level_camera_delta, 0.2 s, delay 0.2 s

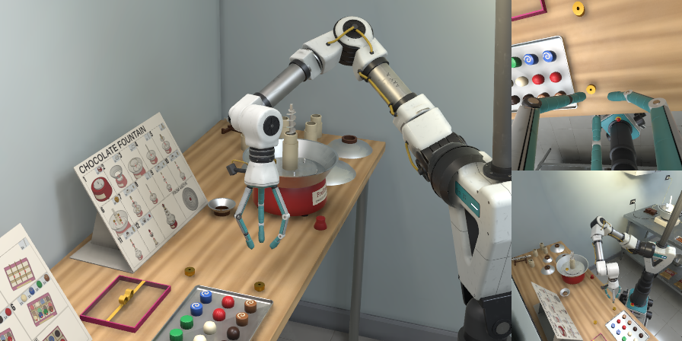R 16 962 1693, 0 99 -16, 85 8 52, 43, tips 0 -28 200, 24 14 200, -25 14 199. Base. Camera 1078, 0 42 91, 100 0 0

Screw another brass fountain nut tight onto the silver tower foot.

R496524490498512500501i500500500m501500501 B500500500
